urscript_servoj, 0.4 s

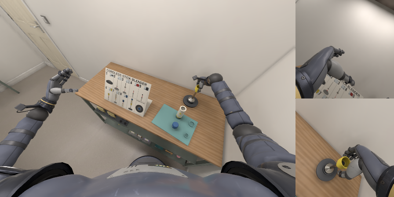R joints 32 34 -21 71 24 -59 24, 649 -402 201, 1 -2 -100, 97 -26 2, 54, tips 15 12 124, 21 81 126, 4 82 126, -12 82 122, -28 84 110. L joints -16 54 8 94 3 40 125, 502 385 436, 43 -90 6, -80 -41 -43, 96, tips 15 12 123, 21 -106 124, 4 -106 125, -13 -107 122, -28 -104 102. Torso joints 930. Camera 122 0 810, 57 0 -82, -1 -100 0
servoj([0.5568, 0.6001, -0.3684, 1.2453, 0.4271, -1.0375, 0.4187]) # right
rq_move(111) # right
set_thumb([0.015, 0.012, 0.124]) # right
set_index([0.021, 0.081, 0.126]) # right
set_middle([0.004, 0.082, 0.126]) # right
set_ring([-0.012, 0.082, 0.122]) # right
set_little([-0.028, 0.084, 0.110]) # right
servoj([-0.2853, 0.9350, 0.1456, 1.6349, 0.0604, 0.6979, 2.1801]) # left
rq_move(0) # left
set_thumb([0.015, 0.012, 0.123]) # left
set_index([0.021, -0.106, 0.124]) # left
set_middle([0.004, -0.106, 0.125]) # left
set_ring([-0.013, -0.107, 0.122]) # left
set_little([-0.028, -0.104, 0.102]) # left
set_torso([0.930])

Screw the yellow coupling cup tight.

servoj([0.6826, 0.6740, -0.4264, 0.9857, 1.1359, -0.9800, -0.6138]) # right
set_thumb([0.016, 0.012, 0.124]) # right
servoj([-0.2835, 0.9347, 0.1442, 1.6329, 0.0602, 0.6985, 2.1803]) # left
